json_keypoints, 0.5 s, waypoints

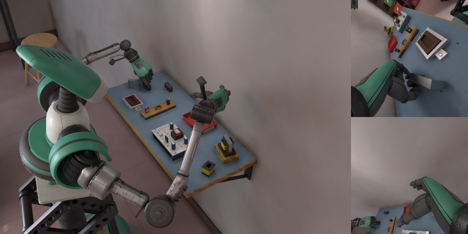R 558 -89 336, -2 92 -39, 100 1 -3, 96, tips 15 -12 123, 21 106 124, 4 106 125, -13 107 122, -28 104 102. L 472 466 27, 30 8 -95, -22 98 1, 32, tips 16 -14 124, 15 -80 125, 6 -44 69, -10 -41 61, -21 -40 56. Base. Camera 52 -1153 1205, 26 72 -64, 94 -35 -1
{"right": {"points": [560.0, -199.4, 383.4, 500.1, -89.5, 337.5, 616.1, -88.8, 334.6], "thumb": [14.9, -12.0, 123.1], "index": [21.1, 105.6, 124.2], "middle": [3.9, 106.3, 125.3], "ring": [-12.6, 106.7, 121.6], "little": [-28.1, 104.4, 102.2]}, "left": {"points": [435.4, 456.4, 140.9, 466.0, 491.2, 27.2, 477.3, 440.1, 26.6], "thumb": [16.0, -14.5, 124.4], "index": [14.6, -79.7, 125.3], "middle": [6.1, -44.0, 69.0], "ring": [-9.7, -41.0, 61.5], "little": [-21.4, -40.1, 55.8]}, "base": [0.0, 0.0, 0.000]}

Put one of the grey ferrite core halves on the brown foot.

{"right": {"points": [559.7, -199.5, 383.5, 499.9, -89.6, 337.7, 615.9, -88.9, 334.8]}, "left": {"points": [419.5, 419.9, 195.6, 453.7, 447.4, 82.4, 461.2, 411.5, 81.9], "thumb": [16.9, -36.6, 120.5], "index": [16.7, -58.1, 121.3], "middle": [6.1, -44.0, 64.8], "ring": [-9.7, -42.1, 56.4], "little": [-21.7, -42.1, 51.8]}, "base": [-0.1, -0.1, 0.000]}
